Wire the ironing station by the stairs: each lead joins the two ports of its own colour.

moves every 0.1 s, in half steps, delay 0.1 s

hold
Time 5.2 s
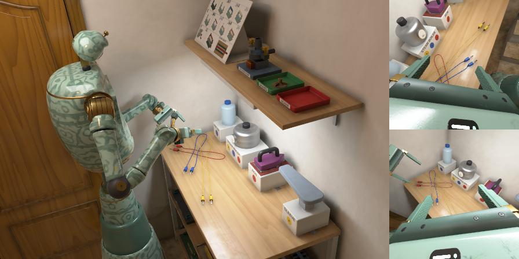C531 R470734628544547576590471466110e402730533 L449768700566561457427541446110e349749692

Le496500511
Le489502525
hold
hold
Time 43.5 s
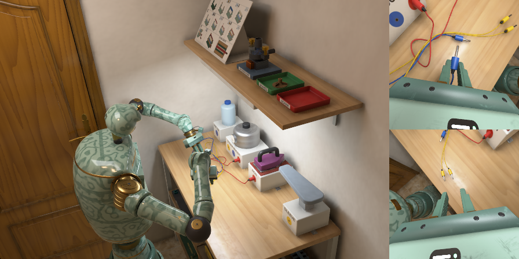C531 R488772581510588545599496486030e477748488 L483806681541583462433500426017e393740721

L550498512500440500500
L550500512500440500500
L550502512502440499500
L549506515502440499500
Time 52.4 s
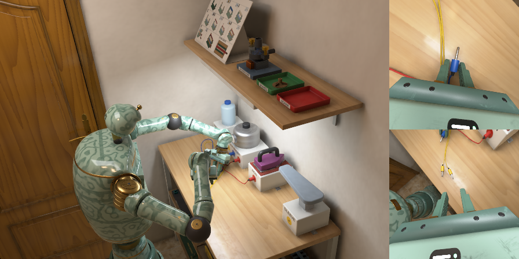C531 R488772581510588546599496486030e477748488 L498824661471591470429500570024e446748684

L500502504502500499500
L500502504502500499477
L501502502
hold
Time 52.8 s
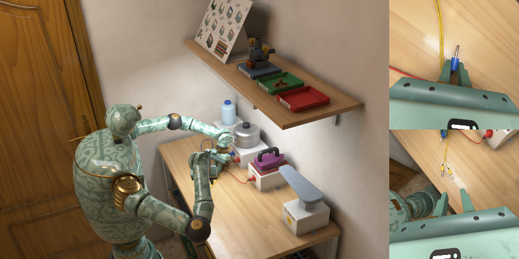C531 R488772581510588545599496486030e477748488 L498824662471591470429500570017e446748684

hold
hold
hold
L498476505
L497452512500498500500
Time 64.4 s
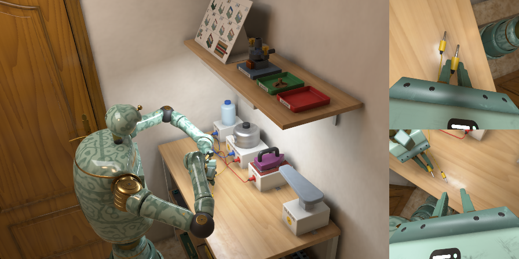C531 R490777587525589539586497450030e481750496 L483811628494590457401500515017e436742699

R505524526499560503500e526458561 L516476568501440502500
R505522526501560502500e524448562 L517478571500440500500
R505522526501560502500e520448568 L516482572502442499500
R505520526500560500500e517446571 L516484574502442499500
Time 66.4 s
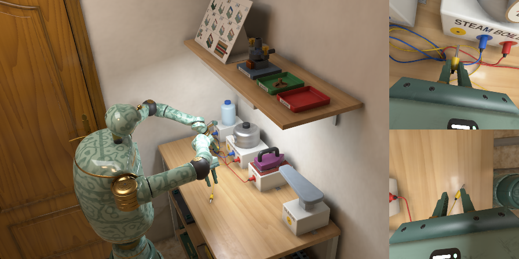C531 R493803613517591462410499456030e479738563 L502811705541590514532500405017e413741715

R496532520502558499500
R493534519502556499500
R494532516502554499500
R497524512502542499500
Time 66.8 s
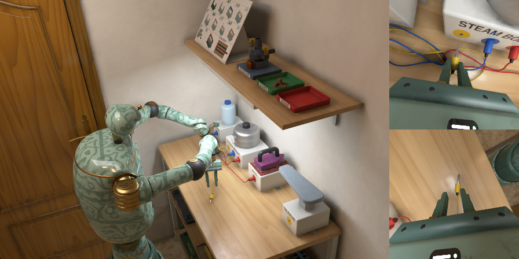C531 R492810618501591459400500498030e474745572 L504814706541590514533500406017e414743714

R499516507502528499500
R499508503502514499500
hold
hold
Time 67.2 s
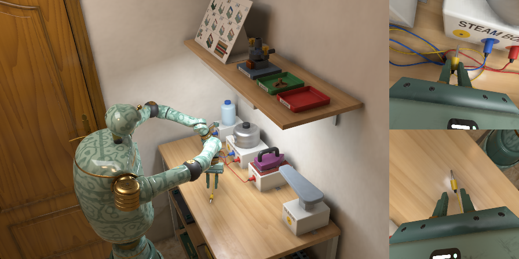C531 R492814619491591460402500521030e470749575 L504814706541590514533500406017e414742714

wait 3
L499498498
L499496498
hold
hold
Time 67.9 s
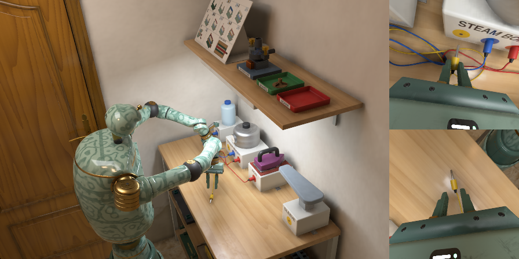C531 R492814619491592461402500521030e470749575 L504814706541590514533500406017e414742714

hold
L515502504500498500500
L530504508
L533502509501498497500
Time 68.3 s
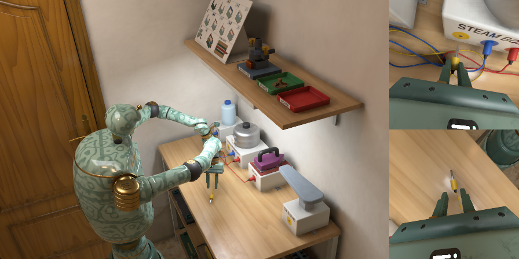C531 R492814619492592461402500521030e470749575 L506814706541590515534500406017e415743714

L527498510
L524498509
L527498510
L531498510
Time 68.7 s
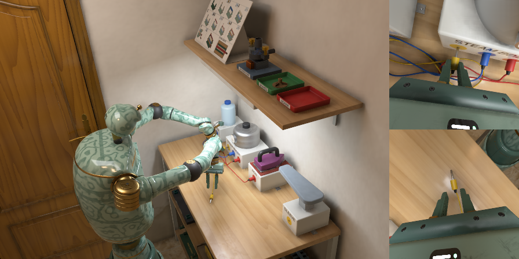C531 R492814619492592461402500521030e470749575 L512815708541590515534500406017e420744711

L532498512
L535498513
L538498516
L539498517
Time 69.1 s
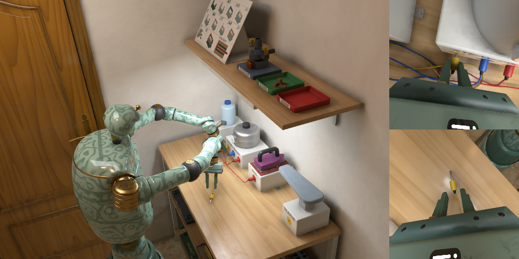C531 R491813619492592461402500521030e470749575 L514815709540591514534499406017e424745708

L527498512
L510496507
L501496502
L498496501
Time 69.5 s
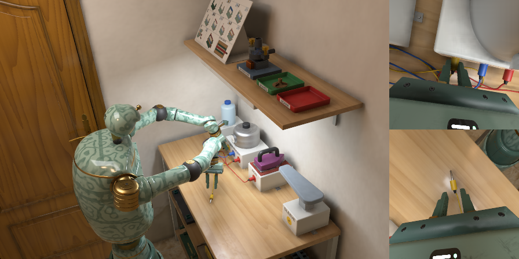C531 R491814619492592461402500521030e470749575 L517815710540591514534500406017e426745707

L497496497
hold
L497496497
hold
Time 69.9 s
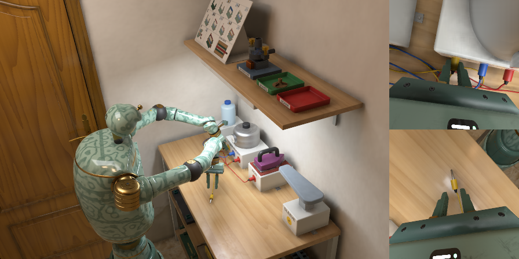C531 R492814619491592461402500521030e470749575 L517815710541590515534500406017e425745708

hold
R493518490
R492534482
R493538479498502501500
R492532484
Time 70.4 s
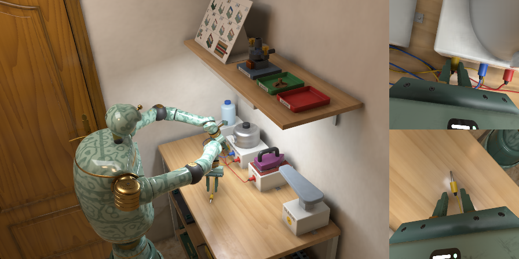C531 R491819617491591461402500521030e471751573 L517815710541590515534500406017e425745708

R493528485
R494524487
R497514493
hold
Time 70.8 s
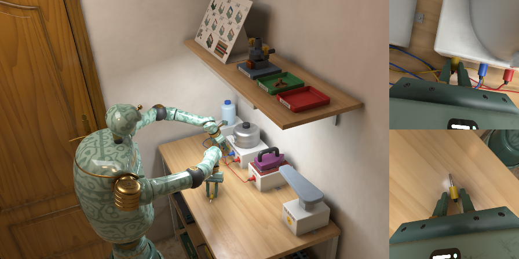C531 R490825615491591460402499521030e472755571 L517815710541590515534500406017e425745708

hold
R497498499499500498470
hold
hold
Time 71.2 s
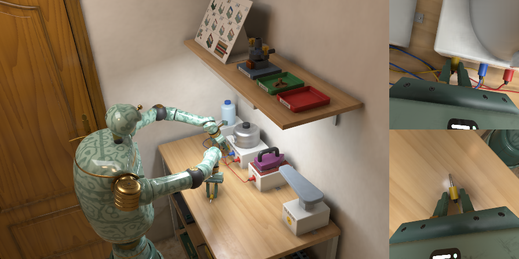C531 R490825615491591460402500521017e472755571 L517815710541590515534500406017e425745708

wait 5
R497496497
hold
R497496497
hold
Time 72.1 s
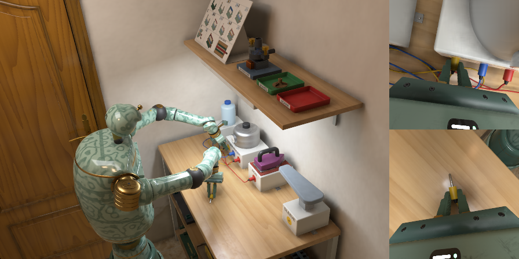C531 R490825614491591460402500521017e472755570 L517815710541590515534500406017e425745708

hold
R502472495 L495496498500500500514
R509446487502496499500 L493492499
R525436469502478499500 L484478494
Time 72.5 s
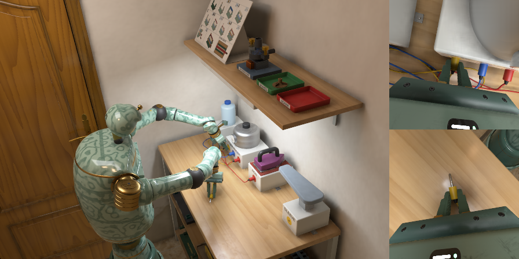C531 R490824614491591459402500521017e473754569 L517815710541590515534500406017e425745708

R539440451501456502500 L473462490
R550448442499444503500 L458450484
R554458435498442501500 L445442481
R558466434499440498500 L439438478e447460529
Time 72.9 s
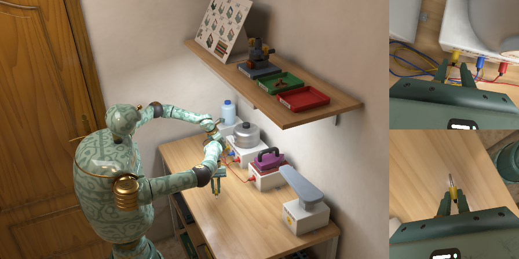C531 R496812607500592460400500500017e481744559 L513810709541590515534500406031e419741712

R559472433499440498500e526470418 L439438478
R561476432500440500500 L450448481
R559480433498440501500 L465464487
R560484435498440501500 L483482492
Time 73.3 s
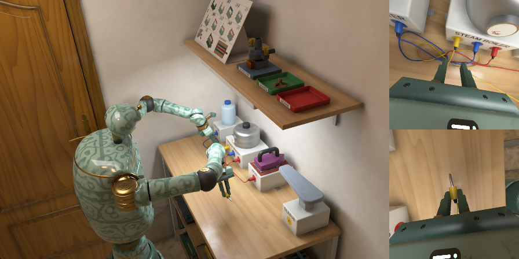C531 R510805592519591464412500453017e487737542 L500796704542589515534500406031e409734717

R560488435500442500500
R562490434502442499500
R562494434500440500500
R561498437500440500500 L497498499
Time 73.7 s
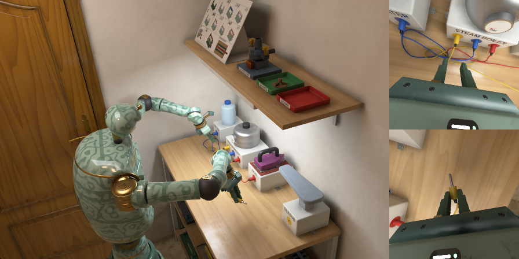C531 R523802578532591475440500420017e488733523 L498794703542590515534500406031e407733718

R561500437499440498500
R562502438502440499500
R562506438502440499500
R563514440500438500500
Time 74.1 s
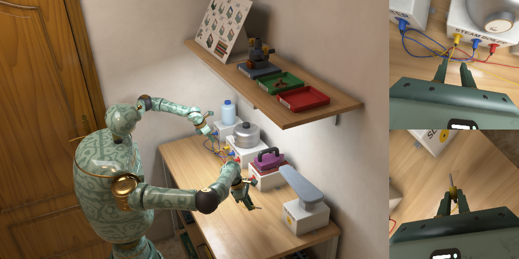C531 R535802566539591489474499403017e486733506 L498794703541590515534500406031e407733718

R563520445500440500500
R563530451502446499500
R562540458501456497500
R551542472499474498500
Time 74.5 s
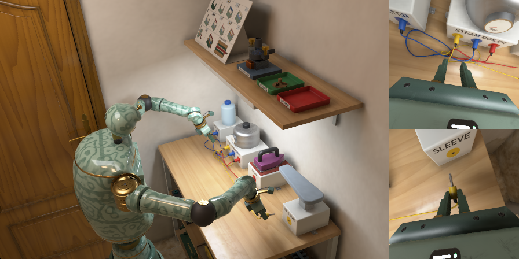C531 R550807553539592509522500402017e482738496 L498794703541590515534500406031e407733718

R534536489
R515522500
hold
R500500500
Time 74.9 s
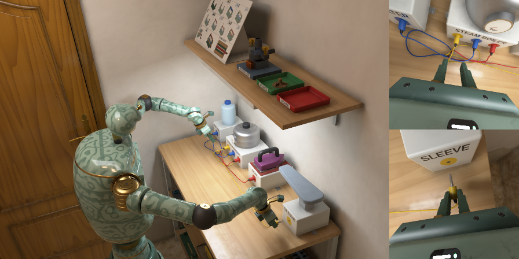C531 R558814550538592513533499406017e483743498 L498794703541590515534500406031e407733718

hold
hold
hold
hold
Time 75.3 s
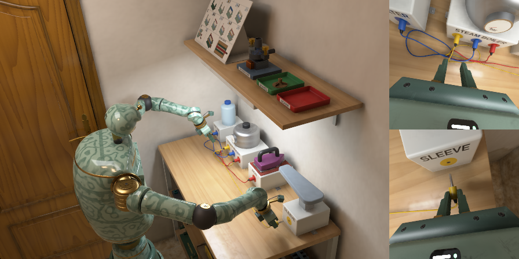C531 R558814550538591513533499406017e483743499 L498794703541590515534500406031e407733718

hold
hold
R501498502
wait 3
R513504500502498499500
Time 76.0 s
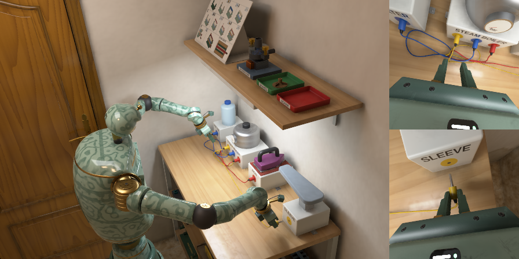C531 R558814550538591513533499405017e483743499 L498794703541590515534500406031e407733718

R528508503502496499500
R528508504500496500500
R522504505
R520500506
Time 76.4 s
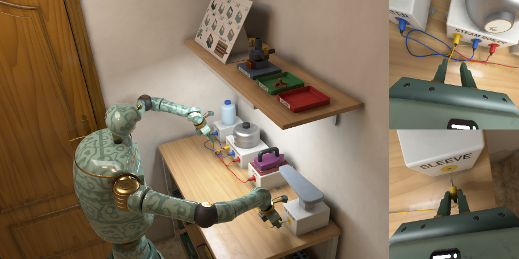C531 R562816550538591514534500406017e484745503 L498794703541590515534500406031e407733718

R520498506
R523498507
R527498510
R527498510
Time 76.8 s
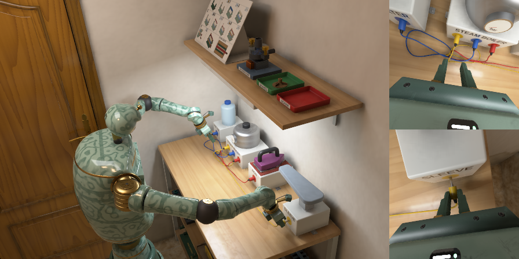C531 R566816552538592514535500406017e486746509 L498794703541590515534500406031e407733718

R531498510
R533498509
R538498511
R538498511
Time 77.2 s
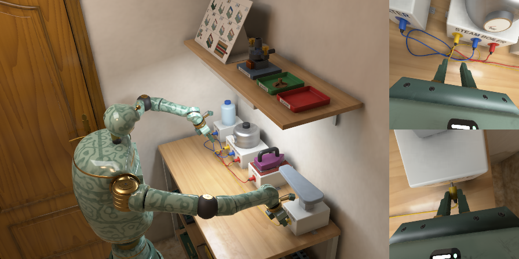C531 R569816553536592513534500406017e486748517 L497793703542590515534500406031e407733718

R525498506
R510496502
R502496499
R497496497
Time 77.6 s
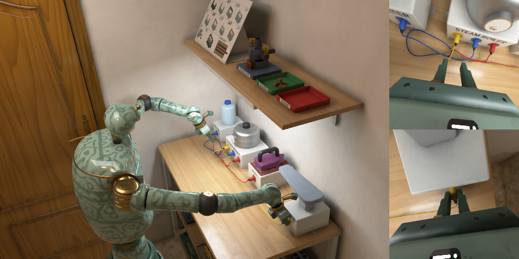C531 R572816554536592513534500406017e487748520 L497793703542590515534500406031e407733718

R493496499
hold
hold
hold
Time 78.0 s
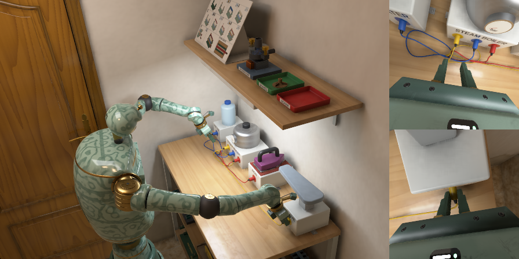C531 R572816554538592513534499406017e487747516 L498794703541590515534500406031e407733718

hold
R493496499500498500514
hold
hold
hold
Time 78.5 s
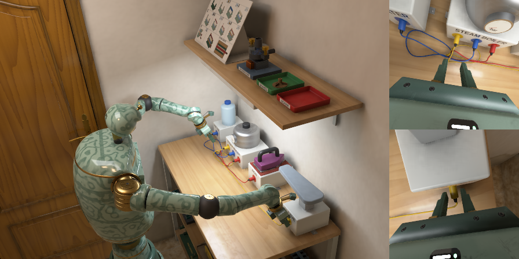C531 R571816553538592513534500406031e487747515 L498794703541590515534500406031e407733718

R495488498
R481468493
R463448486
R443442478
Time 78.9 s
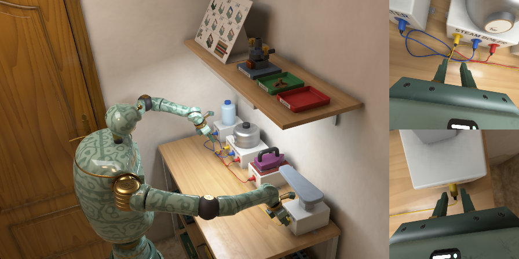C531 R569813553538591514535499406031e486745512 L498794703541590515534500406031e407733718

R428440474
R421438472
R429444475
R445456481
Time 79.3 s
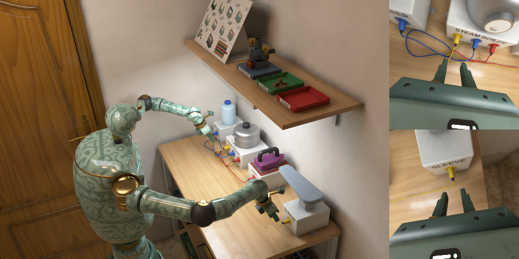C531 R556801548538591514535499406031e481736494 L498794703541590515534500406031e407733718

R466474489
R485490496
hold
R498500501500500500500
